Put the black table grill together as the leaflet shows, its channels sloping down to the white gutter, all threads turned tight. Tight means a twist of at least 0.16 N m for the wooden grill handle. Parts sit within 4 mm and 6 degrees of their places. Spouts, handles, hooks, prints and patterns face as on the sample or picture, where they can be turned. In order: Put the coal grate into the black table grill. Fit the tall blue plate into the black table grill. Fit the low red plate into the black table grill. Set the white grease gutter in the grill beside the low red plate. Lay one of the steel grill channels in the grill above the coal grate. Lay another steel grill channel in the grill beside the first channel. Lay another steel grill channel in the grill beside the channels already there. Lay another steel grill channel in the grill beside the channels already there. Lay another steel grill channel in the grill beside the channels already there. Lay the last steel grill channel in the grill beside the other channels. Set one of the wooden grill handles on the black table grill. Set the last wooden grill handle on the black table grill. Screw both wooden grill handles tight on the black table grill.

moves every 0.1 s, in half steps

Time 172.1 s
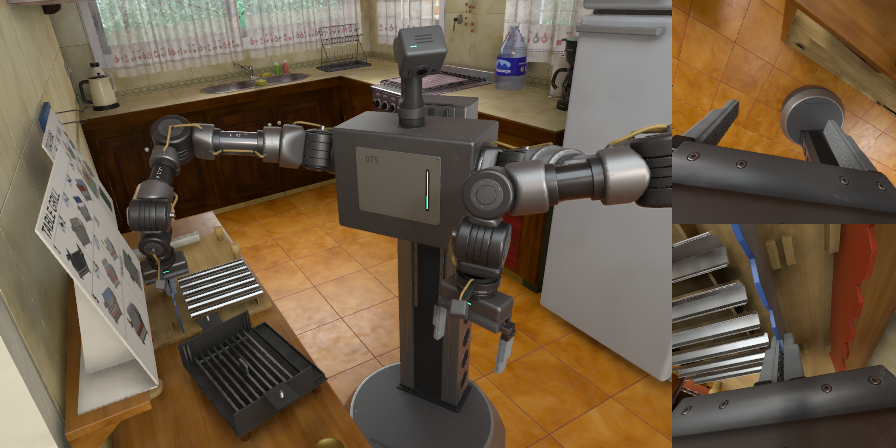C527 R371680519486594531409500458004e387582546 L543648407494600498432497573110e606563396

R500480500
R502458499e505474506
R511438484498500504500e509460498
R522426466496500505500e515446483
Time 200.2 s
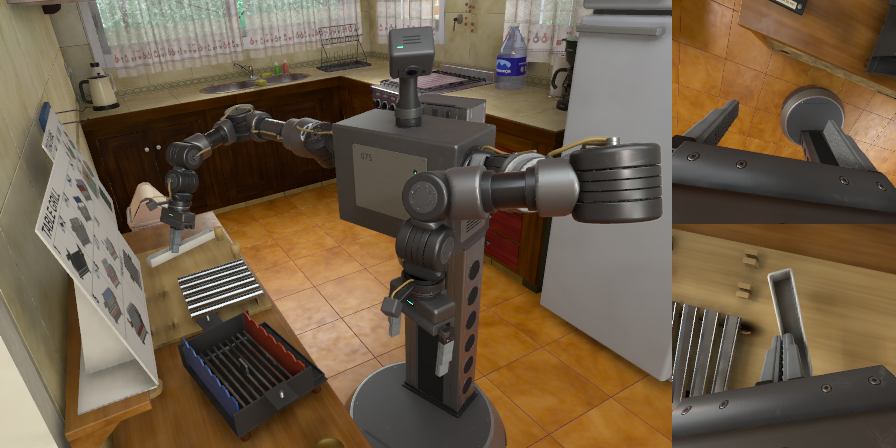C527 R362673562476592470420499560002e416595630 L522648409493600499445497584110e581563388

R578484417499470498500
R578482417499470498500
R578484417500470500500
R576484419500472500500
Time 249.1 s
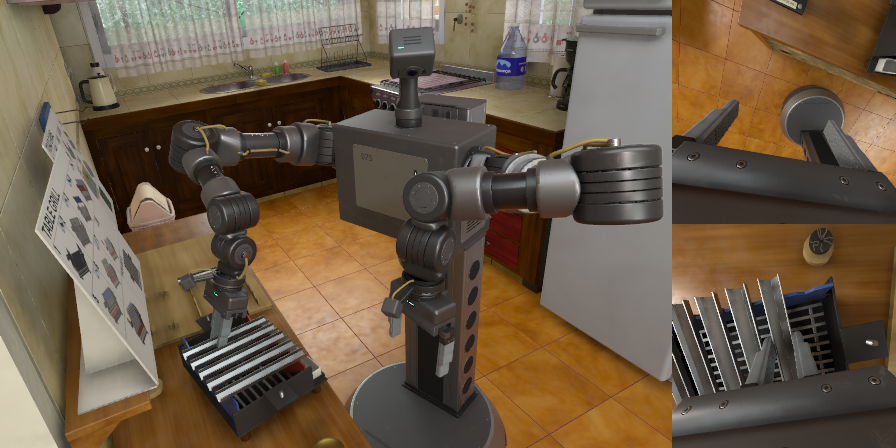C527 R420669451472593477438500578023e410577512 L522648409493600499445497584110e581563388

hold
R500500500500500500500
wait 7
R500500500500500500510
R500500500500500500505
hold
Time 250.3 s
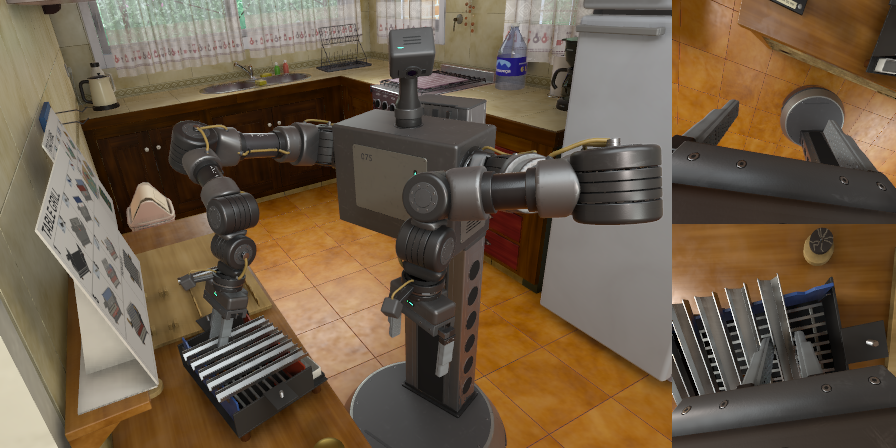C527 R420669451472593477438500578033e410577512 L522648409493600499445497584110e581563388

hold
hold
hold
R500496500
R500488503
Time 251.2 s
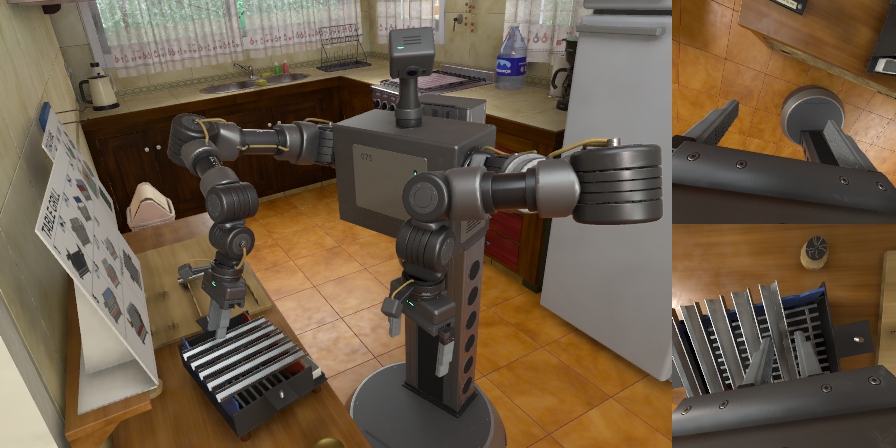C527 R419663452472593477438500578028e410574514 L522648409493600499445497584110e581563388

R490476530
R488486537500502497500
R485492542500504497500
R482500552
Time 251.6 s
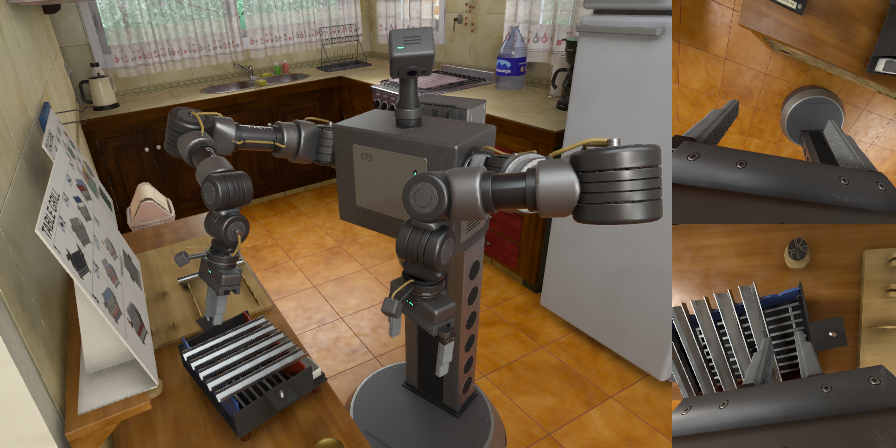C527 R416660461473594478440501580028e406571521 L522648409493600499445497584110e581563388

R479504564502504499500
R472510582502506499500
R467516598502506499500e467504581
R463520606502506499500
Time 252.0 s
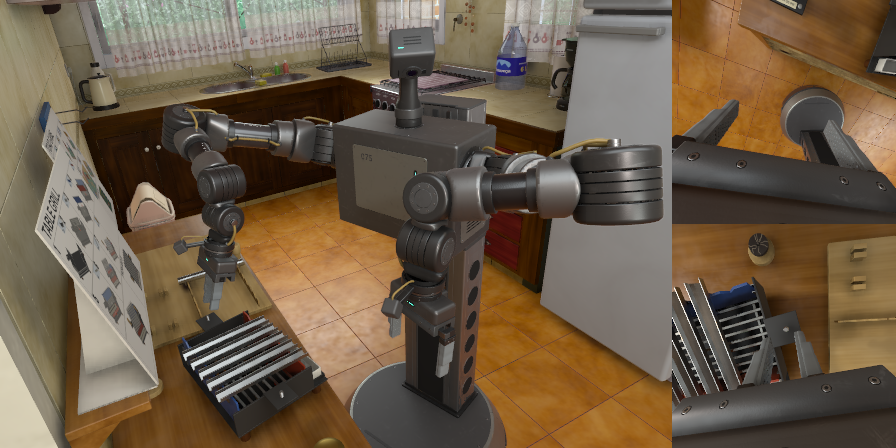C527 R410663479473594480443501582028e399572535 L522648409493600499445497584110e581563388

R463522606502506496500
R465522608503508498500
R465522605502508499500
R465522605502506499500
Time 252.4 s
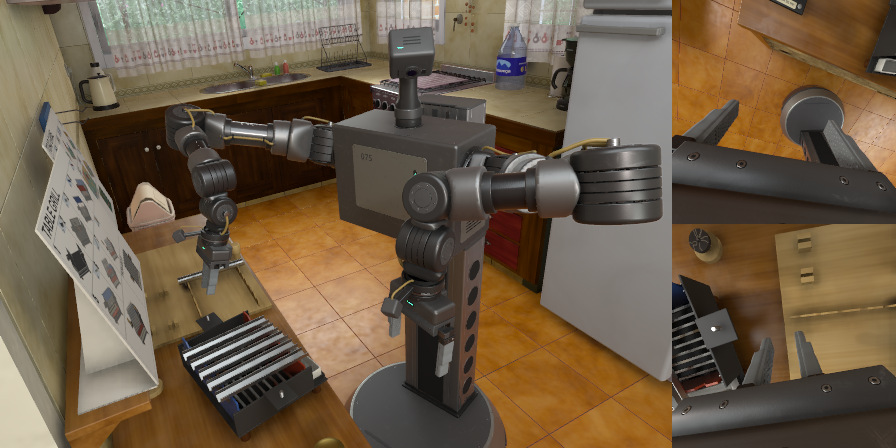C527 R402668501473595482447501585028e393577558 L522648409493600499445497584110e581563388

R463522606502506499500e495524618
R463522606502506499500
R465524608502506499500
R465524608502506499500
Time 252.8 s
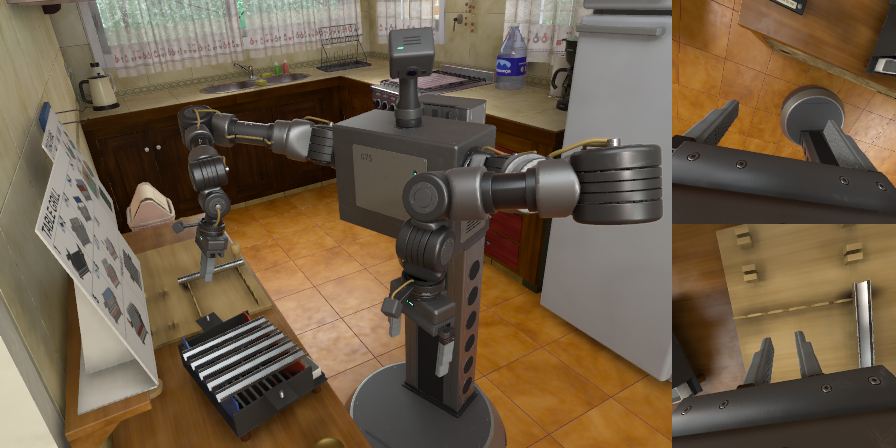C527 R395673524473595484451501587028e393583584 L522648409493600499445497584110e581563388

R465524608503508498500
R465526605502508499500
R468526596502506499500
R473522579502504499500
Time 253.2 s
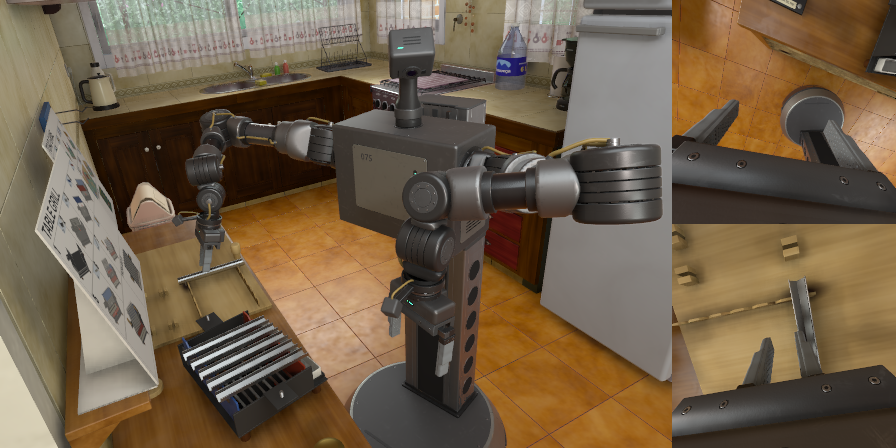C527 R387678545474596487455500589028e401593610 L522648409493600499445497584110e581563388

R482516555
R491510527500502500500
R496504508
hold
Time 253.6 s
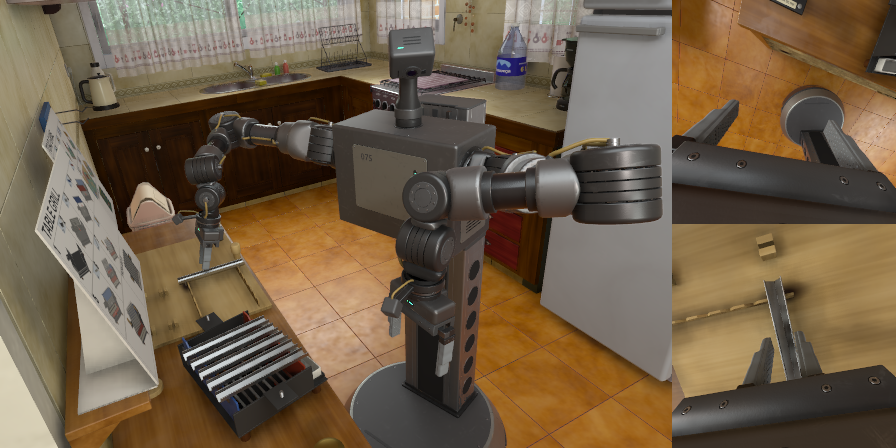C527 R385680551474596487456500590028e406597618 L522648409493600499445497584110e581563388

R500498500
R500502500
R497518500501502502500
R496532498
R495534496
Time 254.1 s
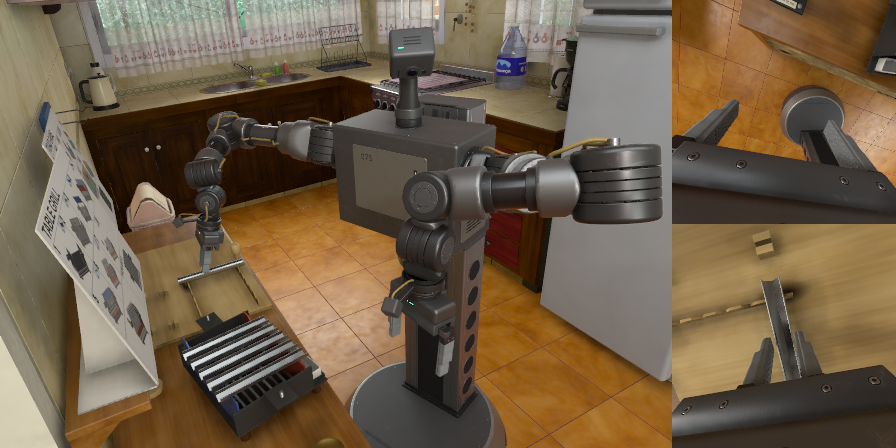C527 R385683551474596488457500590028e405597616 L522648409493600499445497584110e581563388

R496528498
R497516500
hold
hold
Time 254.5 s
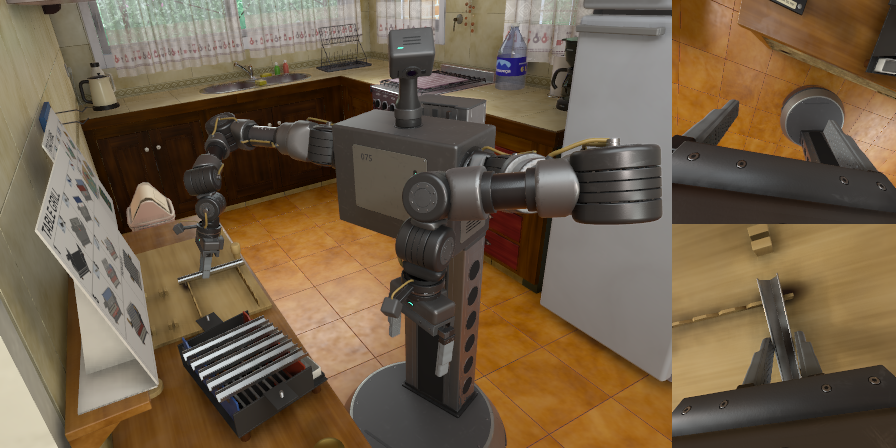C527 R384687550474596488456499590028e404598615 L522648409493600499445497584110e581563388

R502498499498500501472
hold
hold
hold
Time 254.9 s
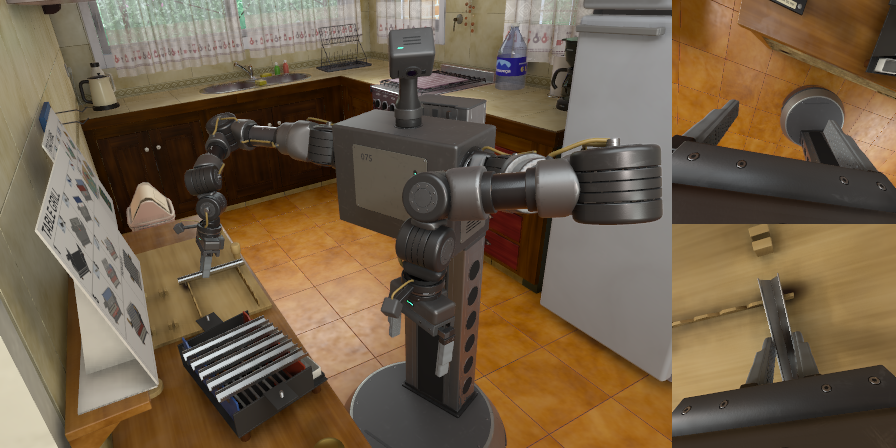C527 R384687550473595487456500590023e404598616 L522648409493600499445497584110e581563388

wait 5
R500500497
hold
hold
R500478497
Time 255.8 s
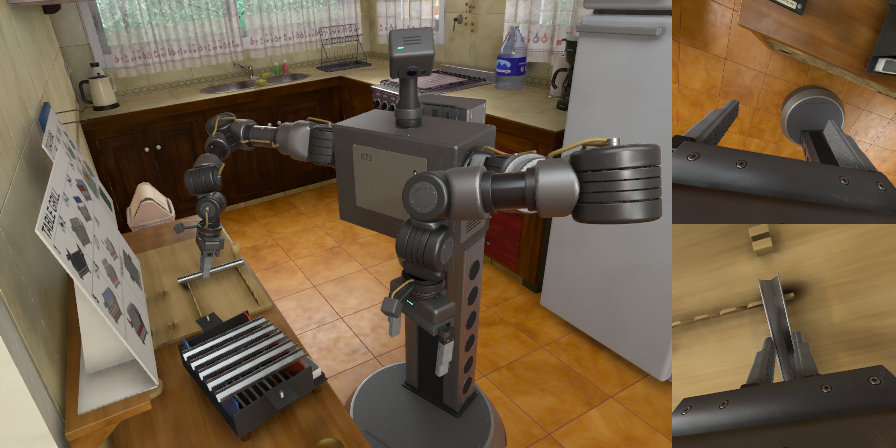C527 R384687550473595487456500590023e404598615 L522648409493600499445497584110e581563388

R501456492498500501500
R509440473500498503500
R518436448500496503500
R525444420500494503500
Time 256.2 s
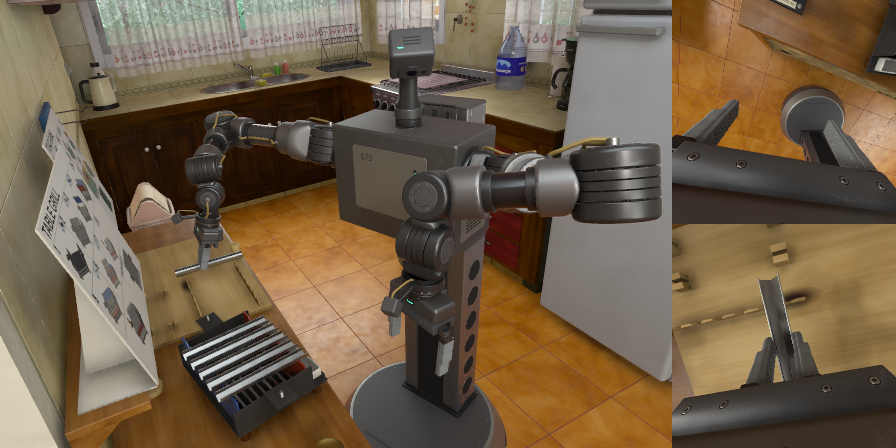C527 R386676544472595486455500589023e402594612 L522647409493600499445497584110e581563388

R528458402500494503500
R532466394498494501500e460450382
R535472395498492501500e469452378
R537474394498492501500e479444375
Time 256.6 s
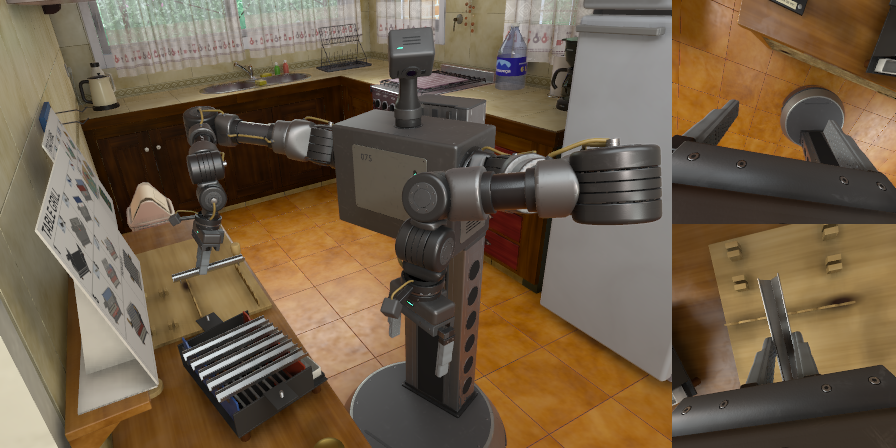C527 R393668523471594484451500587023e394584588 L521648409493600499445497584110e581563388

R535476395498492501500e491444373
R534474393498492501500e500452379
R534476393498492501500e507466384
R534478393498492501500e515472385
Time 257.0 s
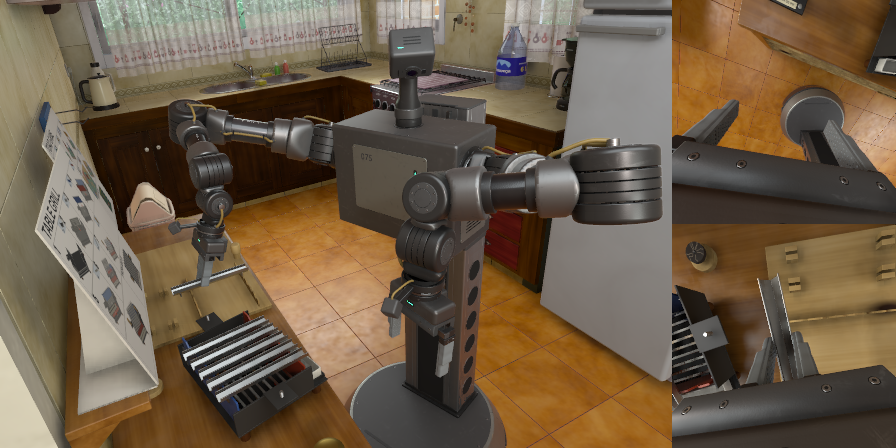C527 R400663500471594481446500584023e394574562 L522648409493600499445497584110e581563388

R534480393498492501500e518478393
R535482392498492501500e523484396
R534488393498492501500e529490400
R535498392498492501500e533498402
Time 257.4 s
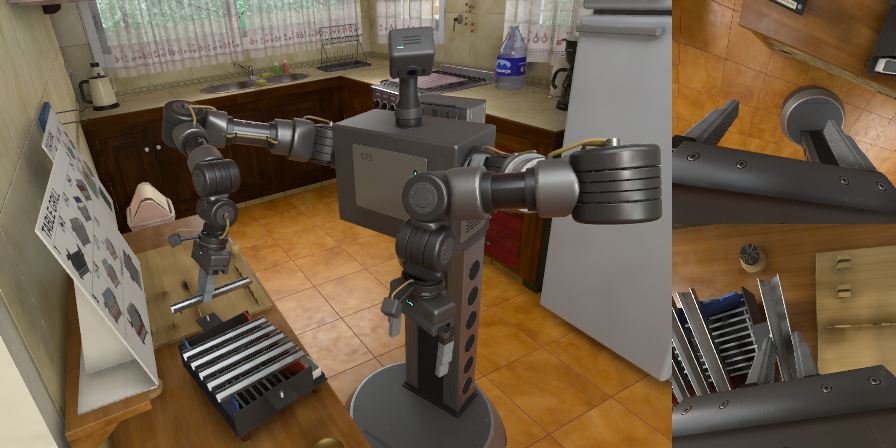C527 R407660477471594479441500581023e399571539 L522648409493600499445497584110e581563388

R533508399498494501500e533506409
R527512416498494501500e530512424
R519512440e521512449
R511508471e510508474
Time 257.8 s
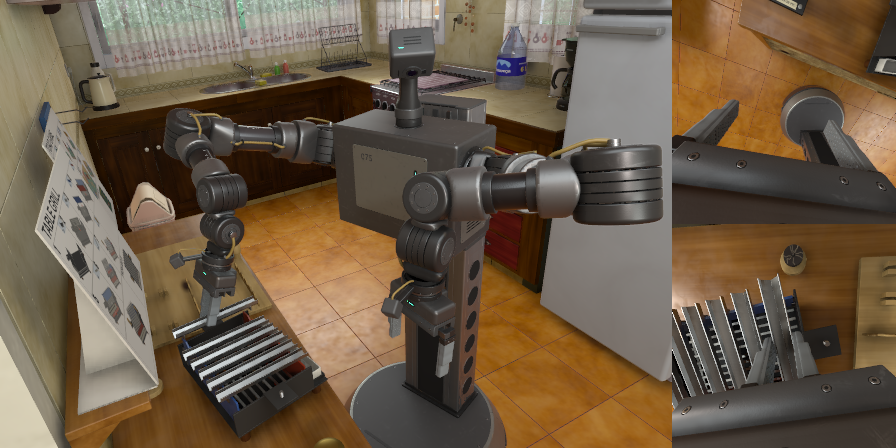C527 R413662459472593478438500579023e405573522 L522648409493600499445497584110e581563388

R502502493e504502492
R498500501
hold
hold
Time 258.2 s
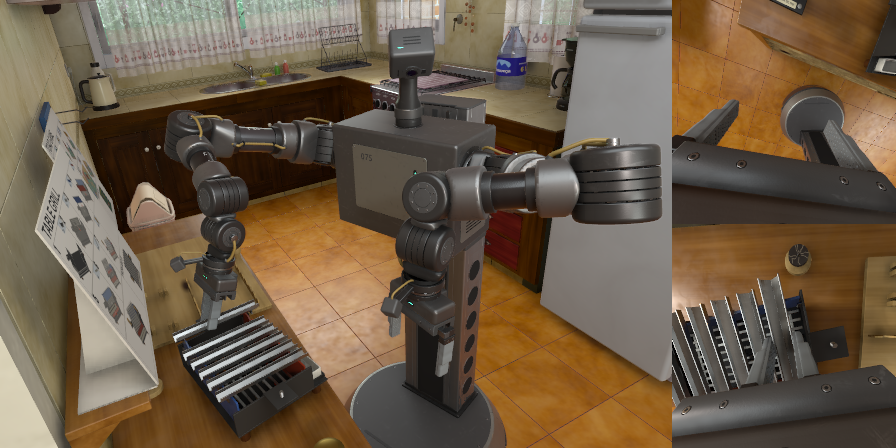C527 R414663458472593477438500579023e406573521 L522648409493600499445497584110e581563388

hold
R500498503
hold
hold
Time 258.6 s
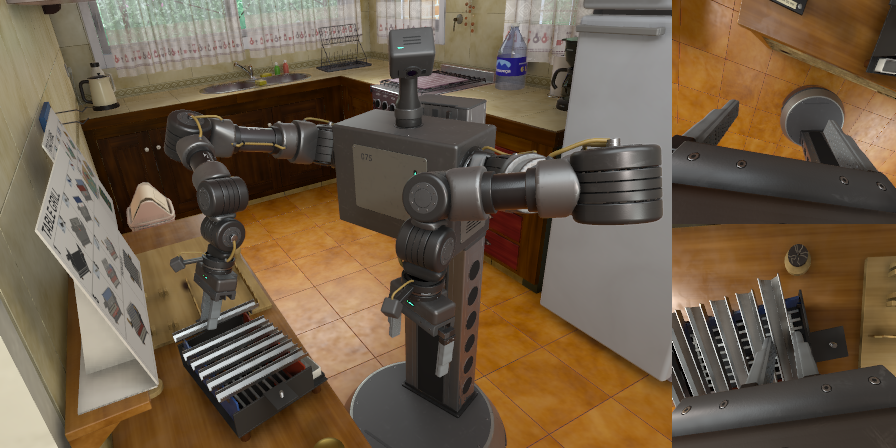C527 R414663458472593477438500579023e405573521 L522648409493600499445497584110e581563388

hold
R500512500500498500500
R500522503
R500524503
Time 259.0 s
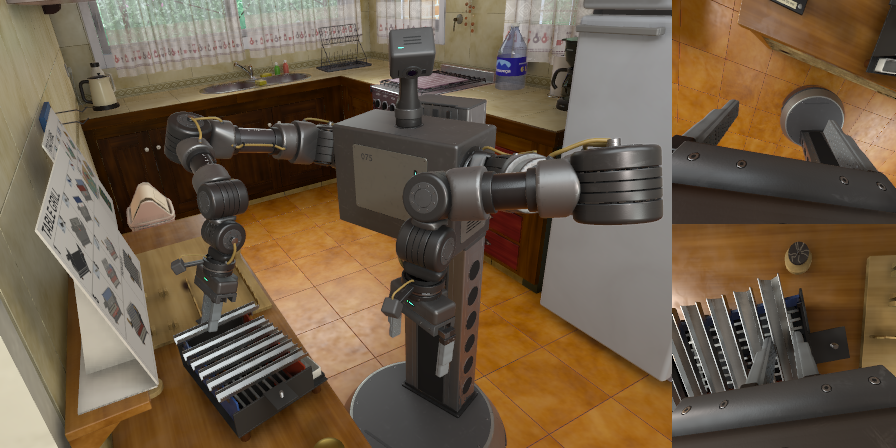C527 R414665459472593477437500578023e405575521 L522648409493600499445497584110e581563388

R500518500
R502516499
R500516500
R501510502
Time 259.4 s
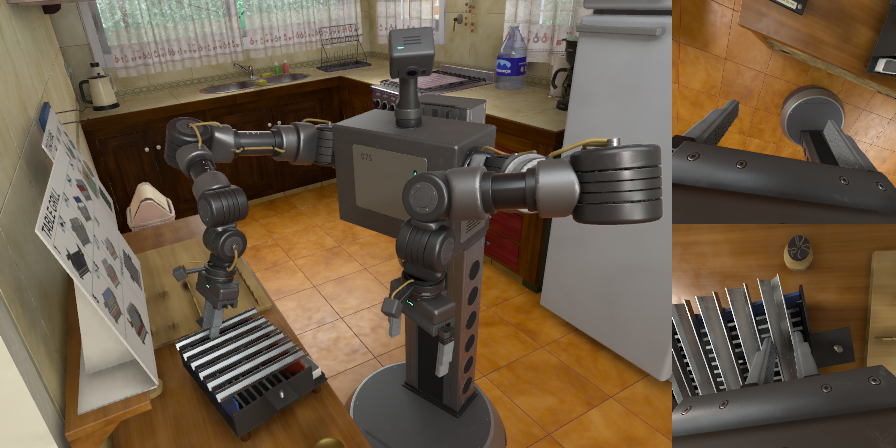C527 R414669458472593477437500578023e405578520 L522648409493600499445497584110e581563388

hold
R500502503
hold
R500500500500500500500
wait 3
R500500500500500500510
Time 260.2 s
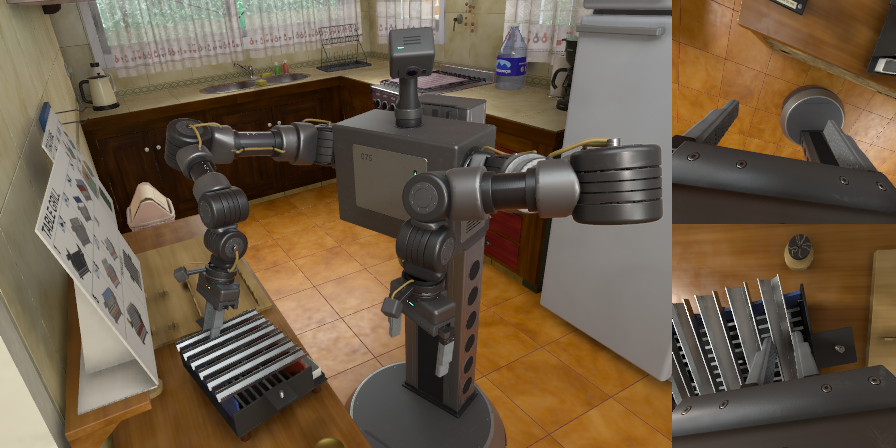C527 R414669458472593477437500578023e405578520 L522648409493600499445497584110e581563388

R498500501500500500505
hold
hold
hold
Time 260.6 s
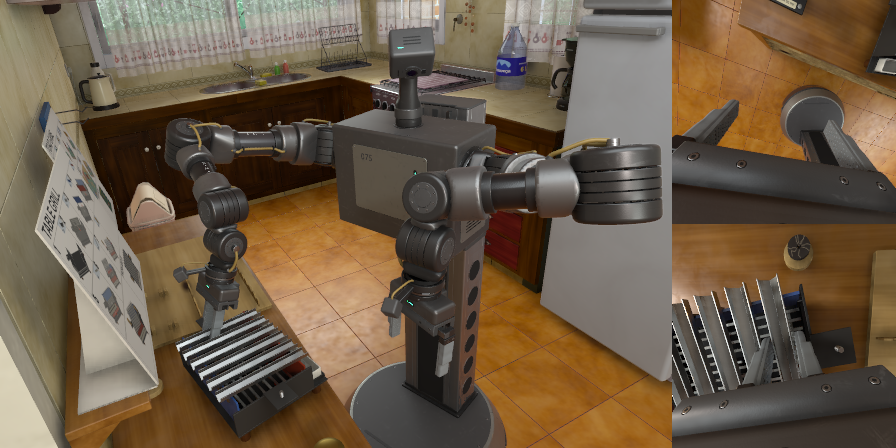C527 R414669459472593477437500578028e405578521 L521648409493600499445497584110e581563388

R500490500
R501480502500500500521
R501472504
R500470507502498499500
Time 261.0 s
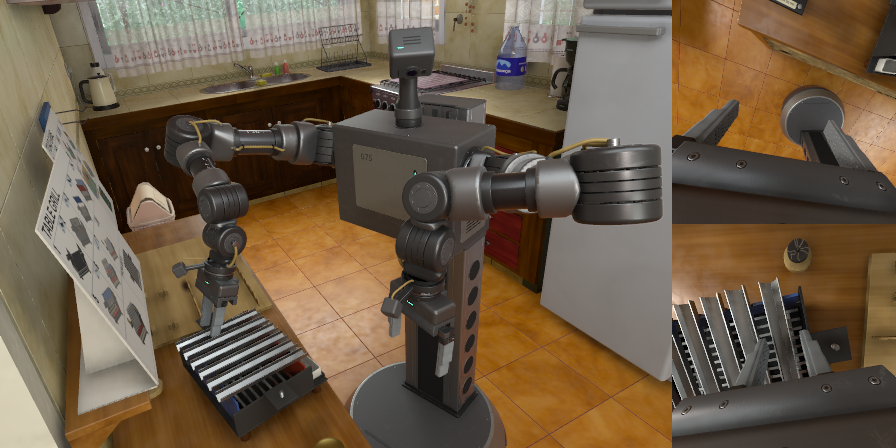C527 R414666459472593477437500578048e405576522 L522648409493600499445497584110e581563388

R498472514502494499500
R498474524500492500500
R497480535499490498500
R496488541499488498500
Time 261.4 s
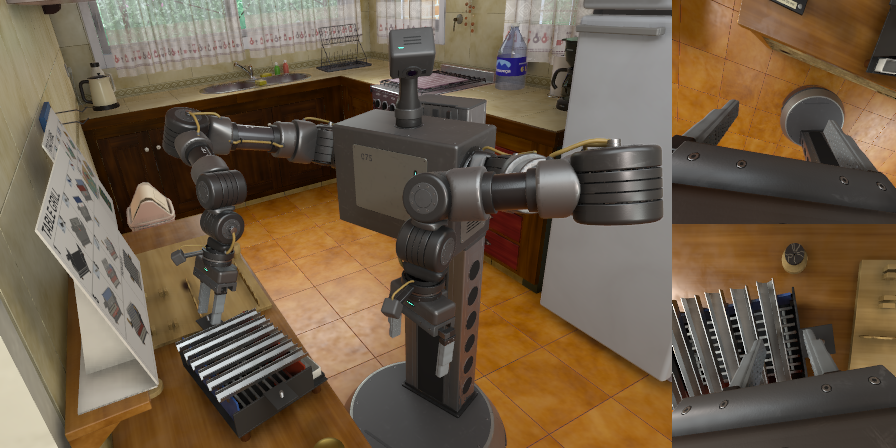C527 R413661463474593475433501574049e402572528 L522648409493600499445497584110e581563388

R495494552502482499500
R493500566502478499500
R492504585502474499500
R493508599500470500500e473510612
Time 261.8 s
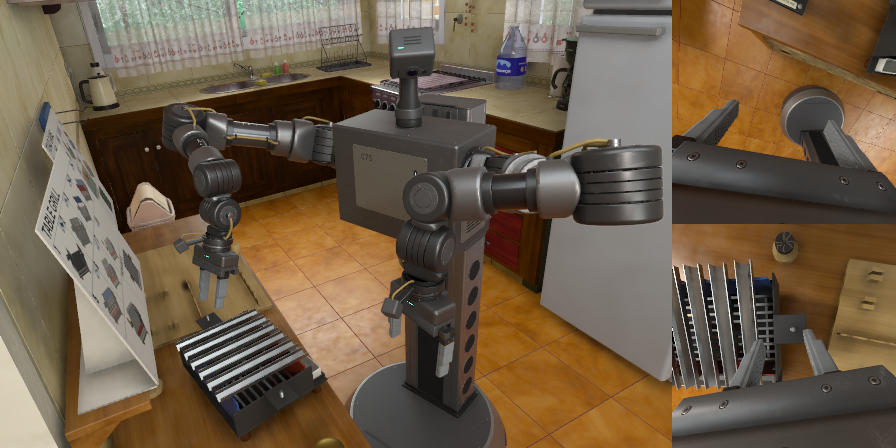C527 R412660477478594472423501563049e397573544 L522648409493600499445497584110e581563388

R492512607500468500500
R491514610502466499500
R490514609502466499500
R490514609502466499500
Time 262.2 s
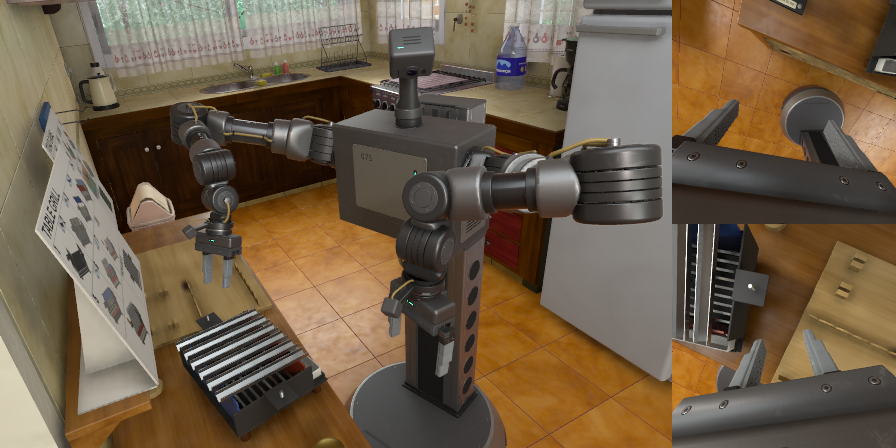C527 R410663500485594468410500543049e393578573 L522648409493600499445497584110e581563388

R492514607502466499500
R492514607503466500500
R492514607501466502500
R491516610500466500500
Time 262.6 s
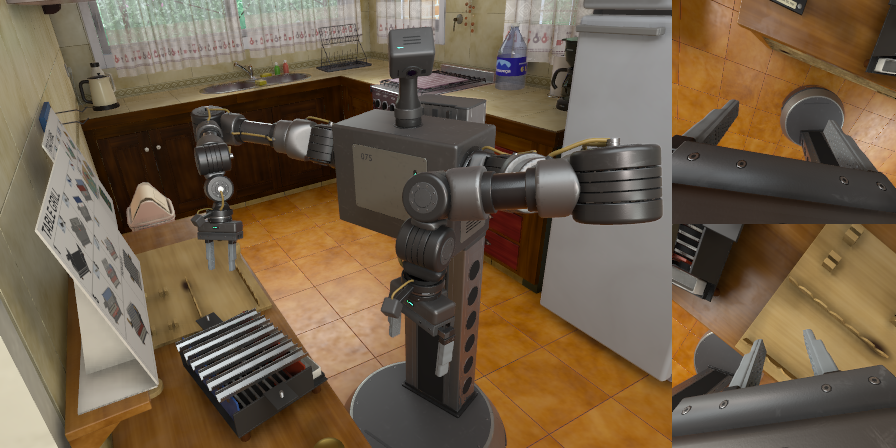C527 R408666523494594466402500519049e399589604 L522648409493600499445497584110e581563388

R490516609502466499500
R490514609503466500500
R492514607503466500500
R492516607500466500500
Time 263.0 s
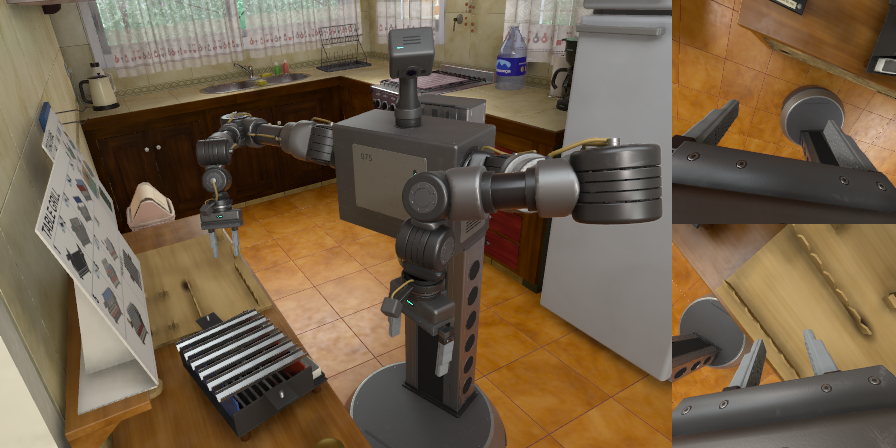C527 R406669546502594466400500495049e414601629 L521648409493600499445497584110e581563388

R493516609500466500500
R491516610503466500500e567520557
R489516607503466500500e558492546
R488518605503468500500e546474537
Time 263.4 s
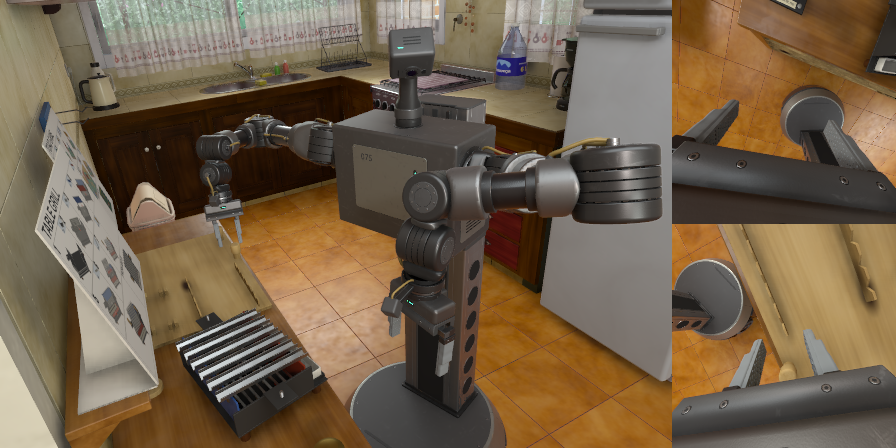C527 R404672569510594468404501470049e429605642 L522648409493600499445497584110e581563388

R490516589503472500500e534474524
R493514566501478502500e521476517
R495510536501488502500e509484508
Re500494503
